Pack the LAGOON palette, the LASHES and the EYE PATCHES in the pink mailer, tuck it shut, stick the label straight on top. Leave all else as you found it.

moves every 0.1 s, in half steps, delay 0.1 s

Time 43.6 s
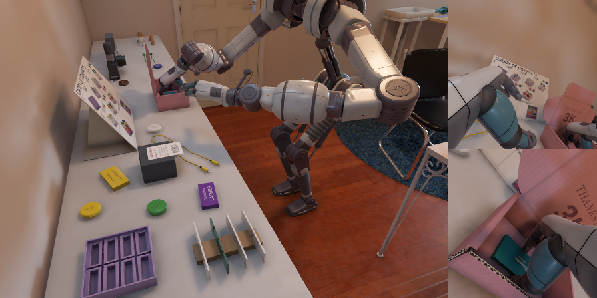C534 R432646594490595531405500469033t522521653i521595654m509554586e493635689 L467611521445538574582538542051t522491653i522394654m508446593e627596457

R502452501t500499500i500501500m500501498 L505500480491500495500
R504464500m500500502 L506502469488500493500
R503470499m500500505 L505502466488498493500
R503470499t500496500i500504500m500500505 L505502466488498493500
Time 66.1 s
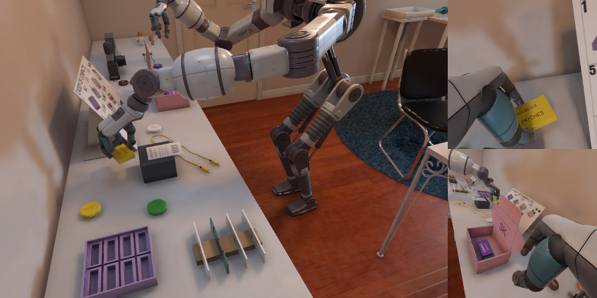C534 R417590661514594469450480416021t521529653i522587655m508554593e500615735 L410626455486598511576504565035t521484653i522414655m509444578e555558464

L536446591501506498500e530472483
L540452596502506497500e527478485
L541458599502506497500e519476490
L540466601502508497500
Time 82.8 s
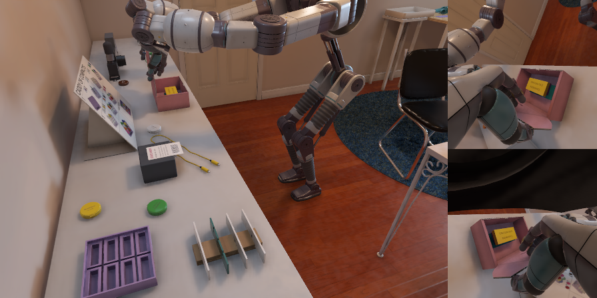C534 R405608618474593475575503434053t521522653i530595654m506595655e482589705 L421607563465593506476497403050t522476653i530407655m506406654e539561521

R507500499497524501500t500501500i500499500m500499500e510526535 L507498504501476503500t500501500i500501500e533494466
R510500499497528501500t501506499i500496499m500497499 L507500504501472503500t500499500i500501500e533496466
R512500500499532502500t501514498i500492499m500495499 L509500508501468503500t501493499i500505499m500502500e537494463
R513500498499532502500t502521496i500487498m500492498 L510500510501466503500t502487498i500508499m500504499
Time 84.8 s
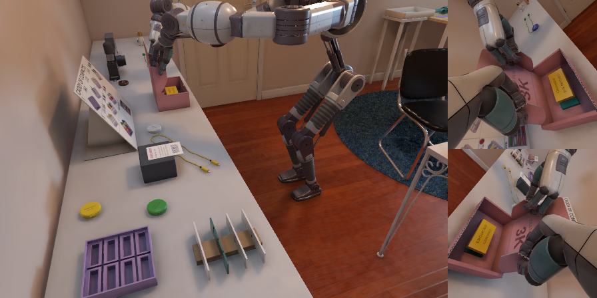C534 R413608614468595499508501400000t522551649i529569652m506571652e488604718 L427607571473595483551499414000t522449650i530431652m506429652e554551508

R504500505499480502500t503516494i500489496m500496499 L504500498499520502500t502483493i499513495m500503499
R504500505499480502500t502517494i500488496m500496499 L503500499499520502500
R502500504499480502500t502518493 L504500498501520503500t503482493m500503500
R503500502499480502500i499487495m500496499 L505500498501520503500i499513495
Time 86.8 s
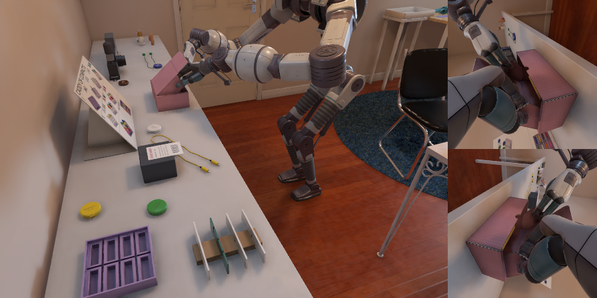C534 R431626621413542473529499404000t521551651i529569653m506568652e523637751 L445626576414543473530500405000t521449651i528431654m506432652e586585494

L502512501
R499508497502500501500
hold
hold
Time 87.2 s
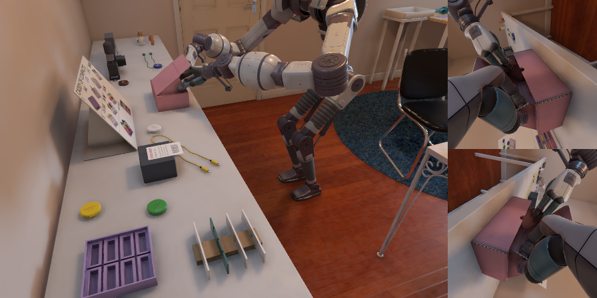C534 R432627621412539473529500404000t521551651i529569653m506568653e525638752 L446627576412539473530500405000t521449651i528431654m506431652e588588494

Rt502516494i500488495
Rt500505499i500496499m500499500
Rt500499500i500501500m500501500
hold
Ri500501500m500502500
Rt501501499i500501500
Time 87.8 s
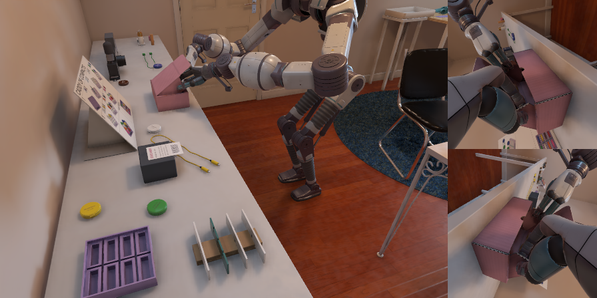C534 R432628621412539473530500404001t521548652i529570653m506569653e525638752 L446627576412539473530500404000t521449651i528431653m506431652e588588494

R502500501t501501499i500501500
R524492507
R547480515i500499500
R550474530498502495500i500499500
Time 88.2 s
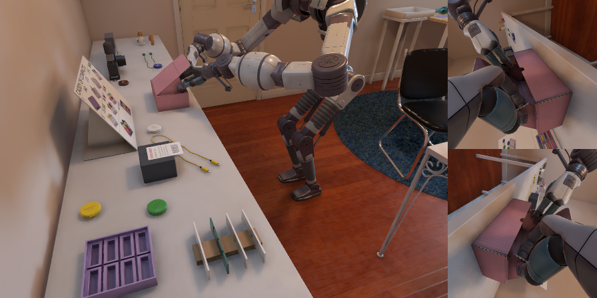C534 R436626623412540473530500404004t521546651i529571653m506570653e527638754 L445627576412539473530500404000t521449651i528431653m506431652e588588494

R535472547495504488500t500503499
R506474575490508476500t500500501i500501500m500502500
R484476594487512465500t500494502i501504501m500505501e509464560 Lt503479491i501518492m500504499
R469476588484516459500t500489502i501508501m500508501
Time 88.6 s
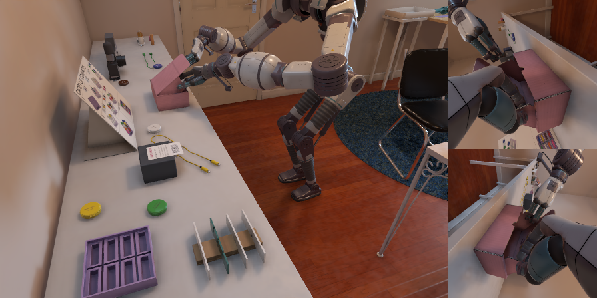C534 R440621634416549474525493404003t522548651i529571653m506571653e530635762 L446627576412539473529500404000t521449651i528431653m506430653e588588494

R464478564483518453500t500487501i501511501m500511501
R457476535480520450500t500487501i500512501m500512501
R455478514479520447500t500488500i500512500m500512500 L498504499
R456478505480520445500t500488500i500511500m500511500
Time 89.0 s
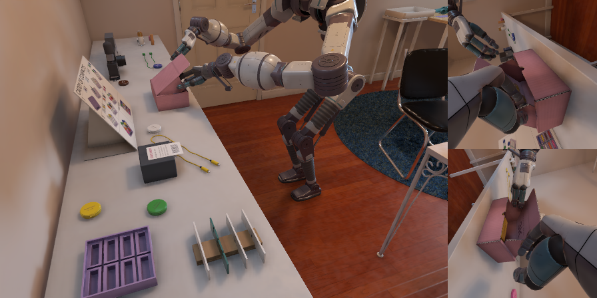C534 R432617646438574476504473404035t522531653i530586655m506587654e525630764 L446627576412539473529500404000t521449651i530432653m506430653e588588494

R454478504479520447500t500488500i500511500m500511500
R455480507479520447500t500488500i500511500m500510500
R456482505479520447500t500489500i500511500m500510500
R455480502481522448500t500489500i500511500m500511500
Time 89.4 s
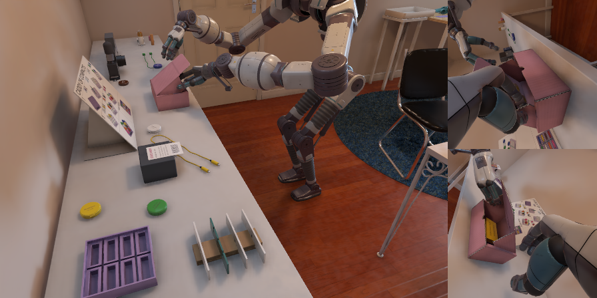C534 R424614646467590471478463410064t521516653i530600655m506600654e516627755 L446627576412539473529500404000t521449651i530432653m506430653e588588494

R458484497481522448500t500489500i500511500m500511500
R462488490483522449500t500492500
R465492485484524447500
R468492475486526448500
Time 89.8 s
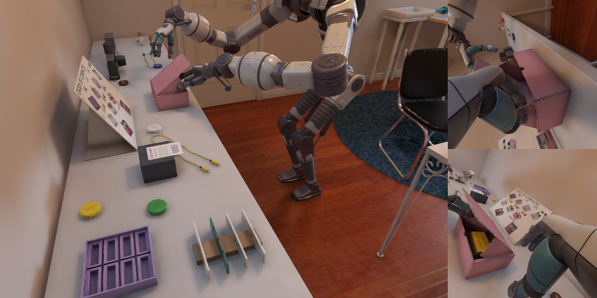C534 R417611644498593463450467420085t521505653i530611655m506611654e508623746 L446627576412539473529500404000t521449651i530432653m506430653e588588494

R471496470487528449500
R475498463489528450500
R478500458489528450500
R478500453489528450500
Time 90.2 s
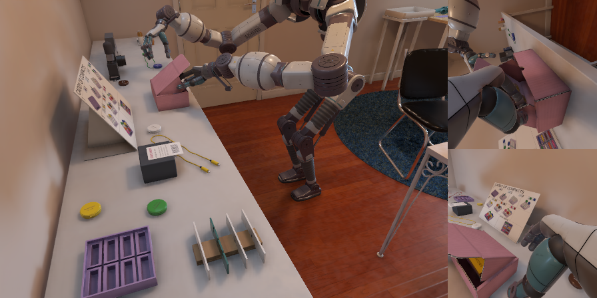C534 R413610636524585453426485434086t521505653i530611655m506611654e502621735 L446627576412539473529500404000t521449651i530432653m506430653e588588494

R479502451489530450500
R481504452490530448500
R484506452489528450500
R486510448490526453500
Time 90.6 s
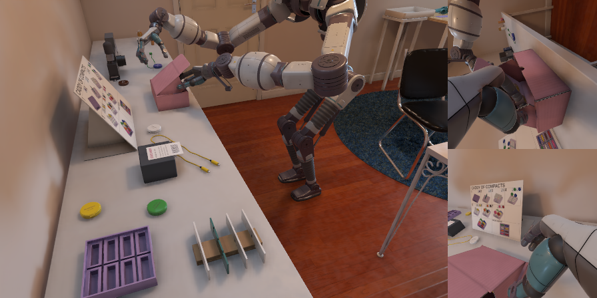C534 R410610625543568441414512451086t521505653i530611655m506611654e498619724 L446627576412539473529500404000t521449651i530432653m506430653e588588494

R491516442492526454500
R499522433494524458500
R506532425494522462500
R510538421493520464500
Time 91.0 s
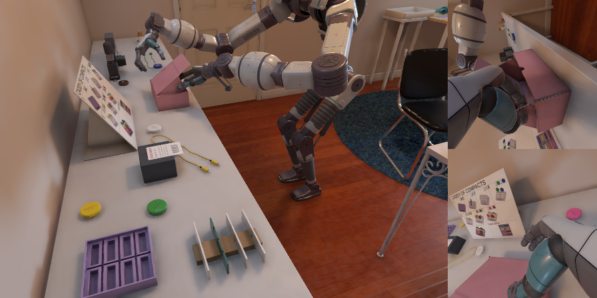C534 R410613611551550430414538465086t521505653i530611655m506611654e497621713 L446627576412539473529500404000t521449651i530432653m506430653e588588494

R513542420492520466500
R514540418494520467500
R511538424494520469500
R507524451497512480500
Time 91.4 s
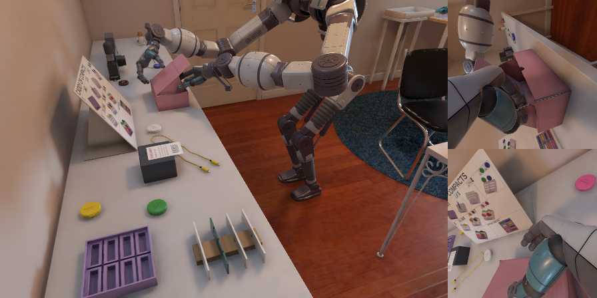C534 R413621594551533421422557474086t521505653i530611655m506611654e500625702 L446627576412539473529500404000t521449651i530431653m506430653e588588494

R503512483
R500500500
hold
R500502500
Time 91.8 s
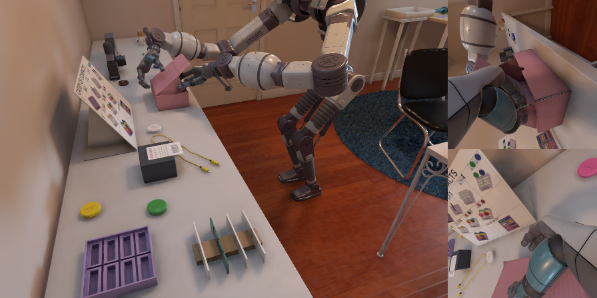C534 R414622592551532420424560476086t521505653i530611655m506611654e500626701 L446627576412539473529500404000t521449651i530432653m506430653e588588494

R506516497
R512530495 Lt503484494i499514495m500502500
R513526498 Lt501495498i500505498m500501500
R507512499 Lt500501500i501500500m500500499
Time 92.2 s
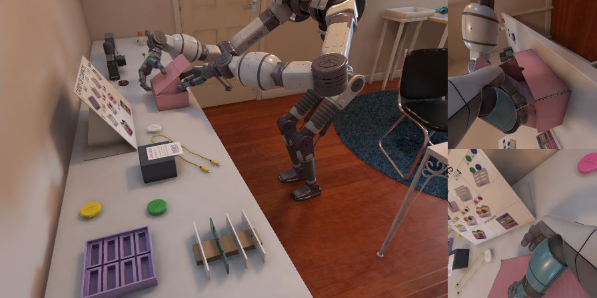C534 R416626591551532420424560476086t521505653i530611655m506611654e502628701 L446627576412539473529500404000t521449651i529431654m505430654e588588494

R506508501 Li501499500m500499500
R506508501 Li500499500m500499500
R503506502 Lt500501500m500499500
Lt500503500i500497500m500497500
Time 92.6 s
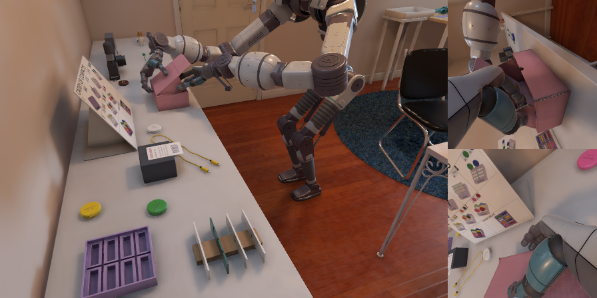C534 R417627591550532420424560476086t522505653i530611655m506612654e503630702 L445627576412539473529500404002t521451651i530429654m505428653e588588494

Lt500508501i500493500m500494501
Rm500500501 L503498502t501509501i500493500
R500500500 L526488508t501507501
Rt498500500 L548478516t501500501i500500501m500501500
